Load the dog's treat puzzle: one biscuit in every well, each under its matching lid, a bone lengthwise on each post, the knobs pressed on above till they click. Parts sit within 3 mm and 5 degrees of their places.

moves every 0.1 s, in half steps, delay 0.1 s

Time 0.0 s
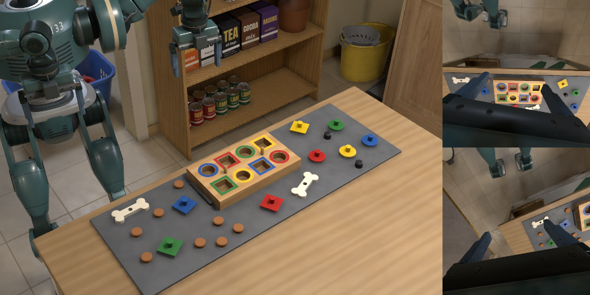C540 R402702517500600500592500540110e327659510 L485705570500600500592500539110e485656645

hold
B500501500
B501504501
B503508503
B505512504
B506516505
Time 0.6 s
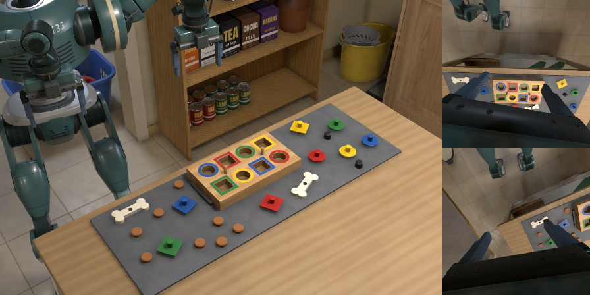C540 R403702517500600500592500540110e329659510 L486705570500600500592500540110e487656646

B507520506
B508523508
B509526509
B510529510
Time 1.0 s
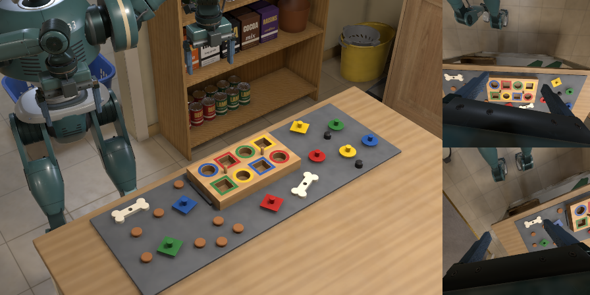C540 R413702518500600500591500542110e339659510 L496705573500600500591500541110e495656648

B511532510
B512534511
B513536512
B513538513
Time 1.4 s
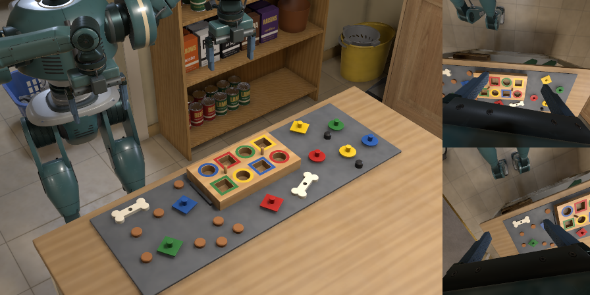C540 R430702521500600500590500544110e356659510 L511705578500600500590500544110e507656653

B514540513
B514540513
B514540513
B514540513
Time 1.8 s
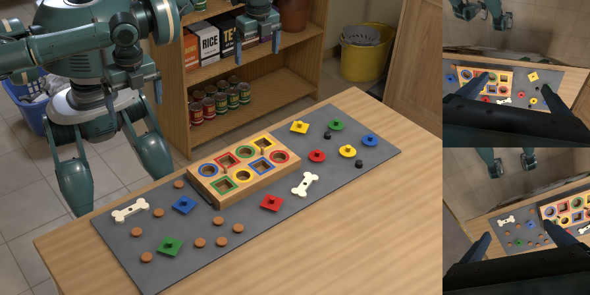C540 R451702525500600500588500548110e377659511 L529705585500600500588500547110e523656660

B514540513
B514540513
B513538512
B513536512
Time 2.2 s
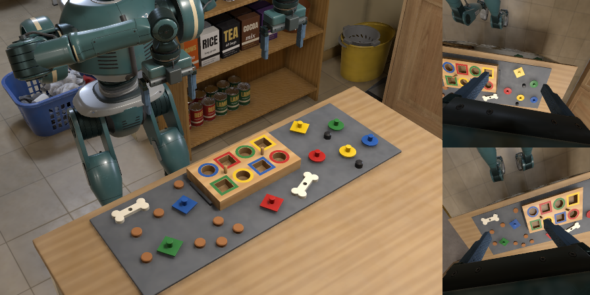C540 R472702529500600500586500551110e398659513 L548705593500600500586500551110e538656667

B512534511
B511533511
B510530510
B509527509
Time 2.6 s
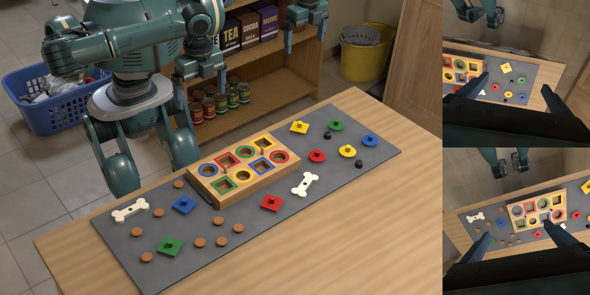C540 R490702534500600500584500554110e417659516 L564705600500600500585500553110e552656674

B508523507
B507519506
B506516505
B505512504
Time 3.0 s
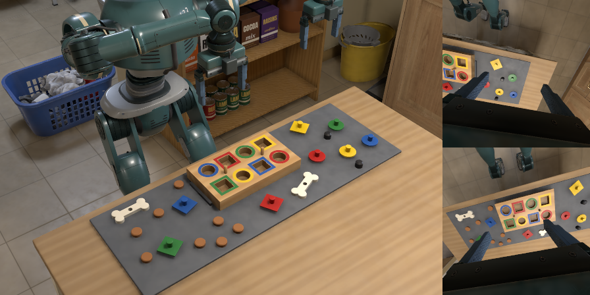C540 R502702538500600500583500556110e430659518 L575705605500600500583500555110e561656679

B503508503
B502504502
hold
hold
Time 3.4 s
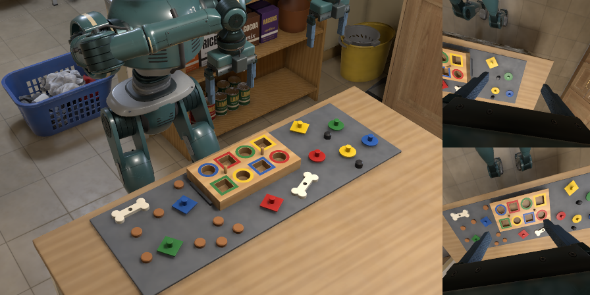C540 R507702539500600500583500556110e435659518 L579705607500600500583500556110e565656681

hold
hold
L504500503498498501500
L512502505497496502500
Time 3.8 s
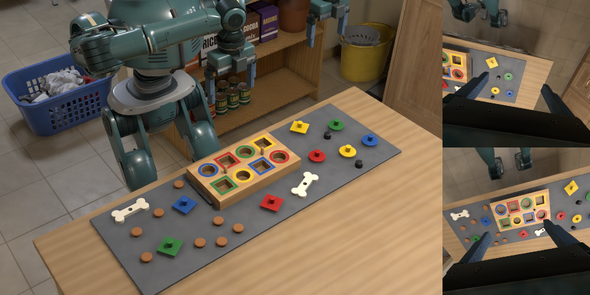C540 R507702539500600500583500557110e435659518 L579705607500600500583500556110e565656681

L519504510495492503500e501514513
L526506513493490504500e500520521
L530510517490488506500e501528522
L536514519489486509500e503536526
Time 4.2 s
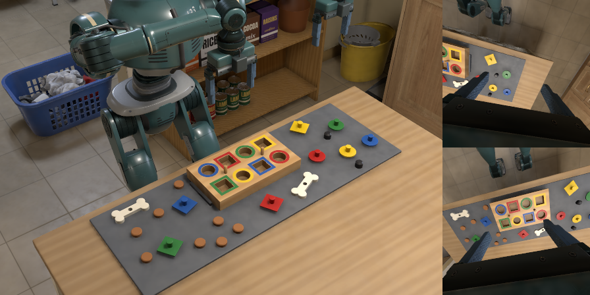C540 R507702539500600500583500557110e435659518 L583706609498600495579504561110e565659684

L541520520487482510500e505542525
L543526519488482511500e507548524
L542534518486484512500e509556520
L542542513485484515500e512562516
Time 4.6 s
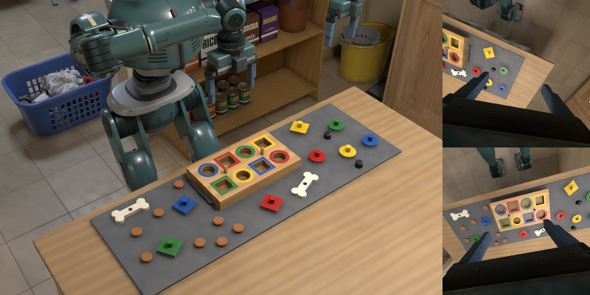C540 R507702539500600500583500556110e435659518 L590710613492599487572515568110e566667689

L538552506486486517500e514564508
L535560497486488517500e516568500
L530566488488492516500e520574491
L526568476491494517500e525572479
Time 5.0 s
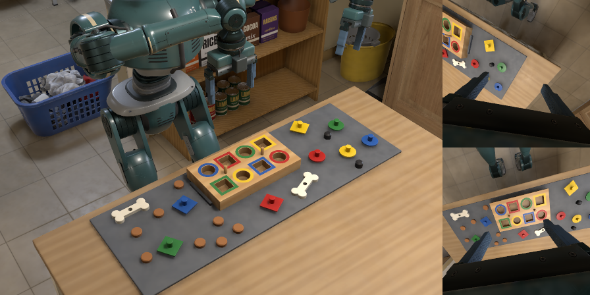C540 R507702539500600500583500557110e435659518 L599722614481595474561532573110e569681691

L518570462494498517500e526568465
Re498498501 L511570450494502515500e526560456
L505566440497506511500e528548448
L500556431499508507500e526540440
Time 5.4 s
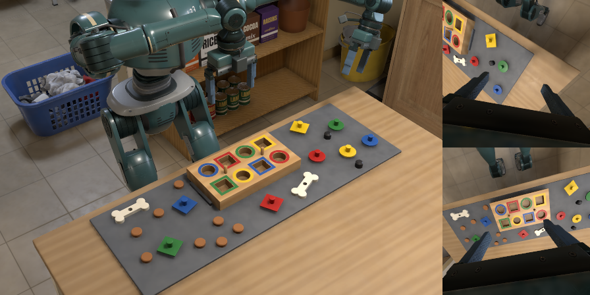C540 R507703539500600500583500556110e435658518 L602737606471591470557542571110e574695684

L498552428503512505500e526534428
L496544424505514502500e525522422
L496532424507514496500e522506421
L497520426509514491500e519494420
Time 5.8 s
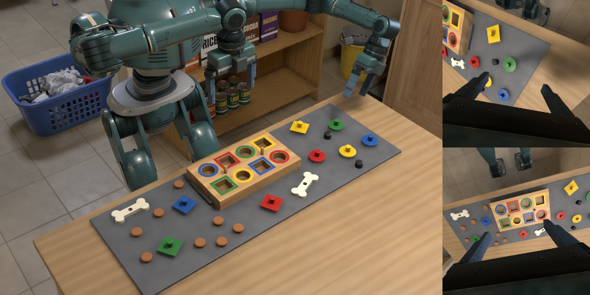C540 R507702539500600500583500556110e435658519 L602747590465590475562542567110e579702670

L502512430511516487500e515482420
L506502437511516482500e513472424
L510492444510514481500e507466434
L514486451512512480500e503464436
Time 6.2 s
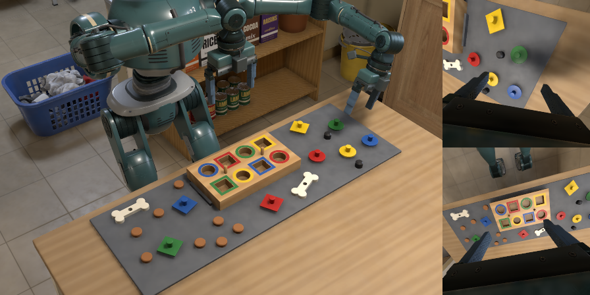C540 R507702539500600500583500556110e435658519 L602748576473595486573530562110e583699653

L518480458511510478500e502462442
L521476463511508478500e495462450
L523472471509506479500e494458457
L521472477508506482500e492462465
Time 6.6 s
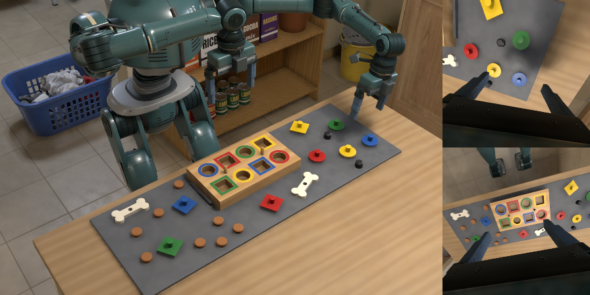C540 R507702539500600500583500557110e435658518 L606744568487599495580514558110e583691641

L520472482506504483500e494472473
L515476487504502486500e495476480
L511482491503502489500e496484489
L509488495e497488490
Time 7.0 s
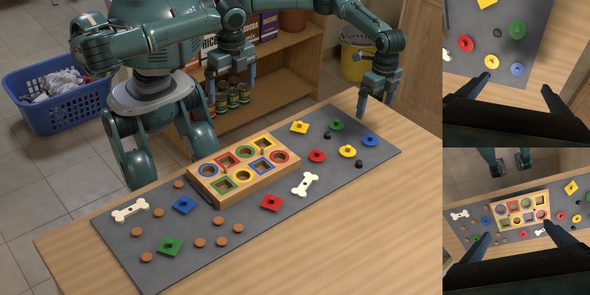C540 R507702539500600500582500557110e435658519 L610739564497600499582503557110e582685634

L503494496501500497500
hold
hold
hold
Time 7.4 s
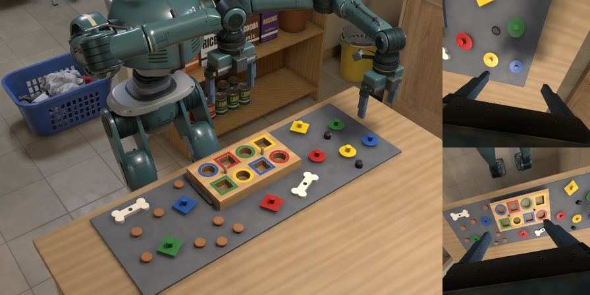C540 R507702539500600500583500556110e435658519 L611737564500600500583500556110e581683633

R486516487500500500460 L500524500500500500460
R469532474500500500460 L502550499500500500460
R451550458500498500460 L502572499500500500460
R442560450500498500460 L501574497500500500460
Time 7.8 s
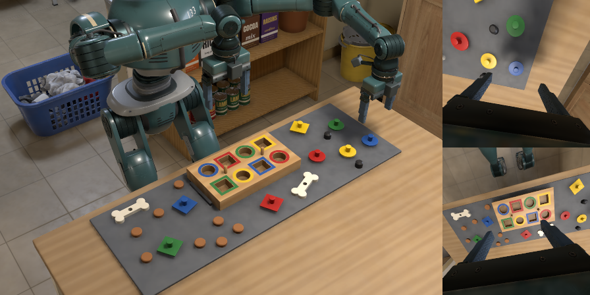C540 R503707535500600500582500557094e432660517 L611744564500600500583500556093e581685633

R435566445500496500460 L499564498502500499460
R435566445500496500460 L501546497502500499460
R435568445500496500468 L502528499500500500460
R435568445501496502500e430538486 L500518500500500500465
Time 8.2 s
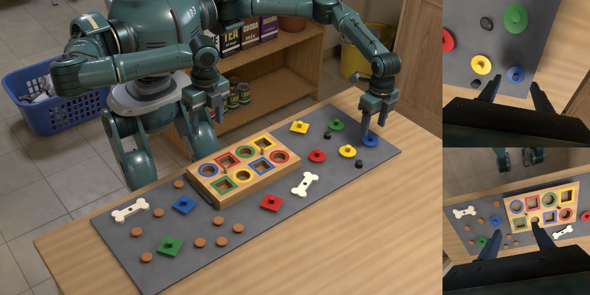C540 R491718525500600500581500559063e417669510 L611755563500600501583499556062e581691632

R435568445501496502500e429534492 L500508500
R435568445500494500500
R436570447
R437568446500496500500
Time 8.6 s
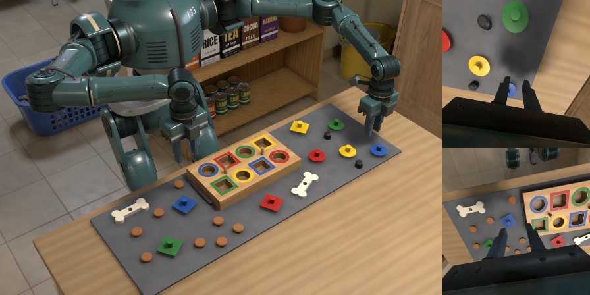C540 R478733514500600500579500561040e402677508 L611757563500600501583499556027e581692632

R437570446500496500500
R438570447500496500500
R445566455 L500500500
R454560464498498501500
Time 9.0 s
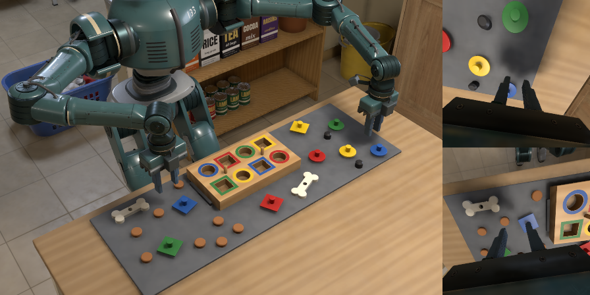C540 R464749501500600501577499564040e390685509 L611757563500600501583499556027e581692632

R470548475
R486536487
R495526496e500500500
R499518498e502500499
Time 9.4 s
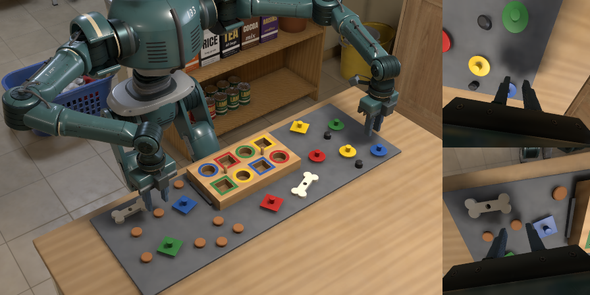C540 R458758497500600500577500564040e385690510 L611757563500600501583499556027e581692632

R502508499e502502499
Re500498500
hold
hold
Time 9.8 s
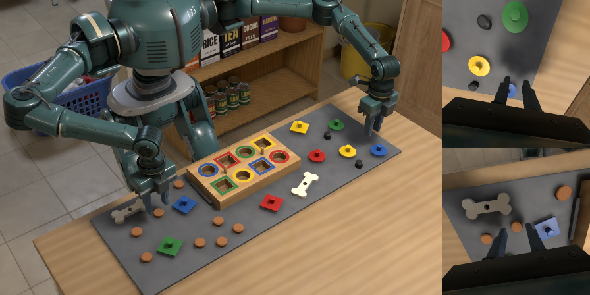C540 R458760497500600500577500564040e385689510 L611758563500600501583499556027e581692632

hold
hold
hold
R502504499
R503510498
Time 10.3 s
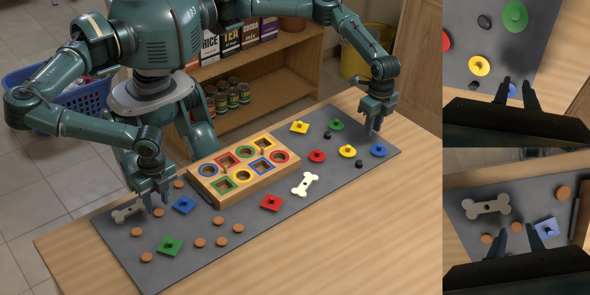C540 R458760497500600500577500564040e385689510 L611757563500600501583499556027e581692632

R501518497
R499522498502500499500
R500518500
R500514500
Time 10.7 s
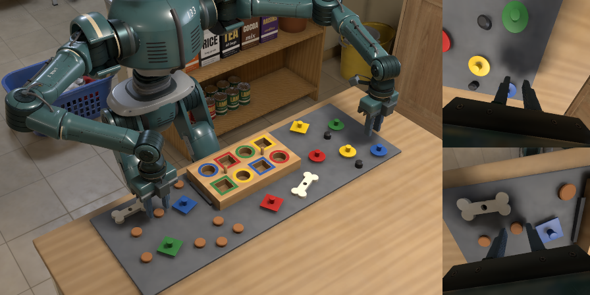C540 R459763496500600501577499564040e386690510 L611757563500600501583499556027e581692632

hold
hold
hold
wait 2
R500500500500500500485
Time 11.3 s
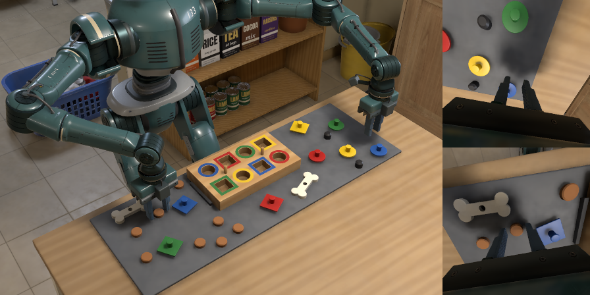C540 R459765496501600501577499564040e386691510 L611757563500600501583499556027e581692632

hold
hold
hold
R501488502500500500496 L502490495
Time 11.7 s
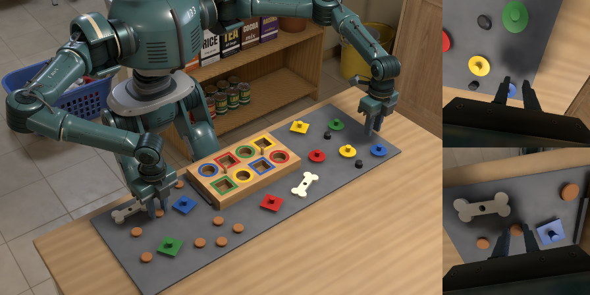C540 R459765496501600501577499564027e386691510 L611757563500600501583499556027e581692632

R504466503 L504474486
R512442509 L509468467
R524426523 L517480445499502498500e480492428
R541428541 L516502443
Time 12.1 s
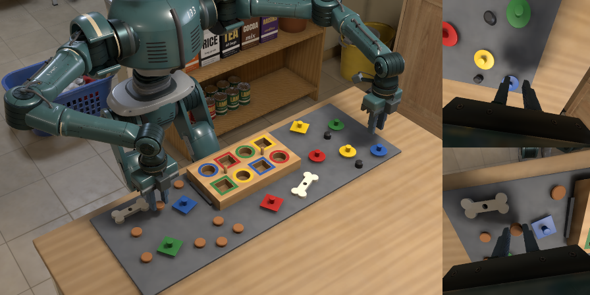C540 R460757498501600501577499564026e386689510 L612753559500600501583499556027e581691628

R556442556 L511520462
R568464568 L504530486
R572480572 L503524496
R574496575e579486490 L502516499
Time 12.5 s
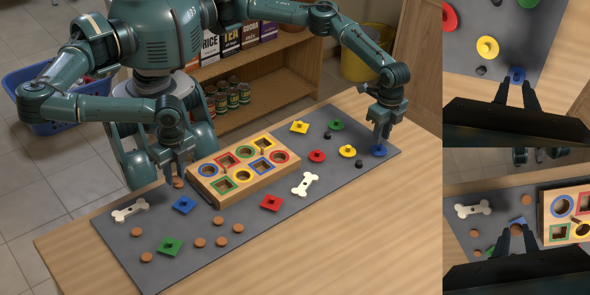C540 R472746510500600501577499564026e394684508 L614757552501600501583499555027e577692617

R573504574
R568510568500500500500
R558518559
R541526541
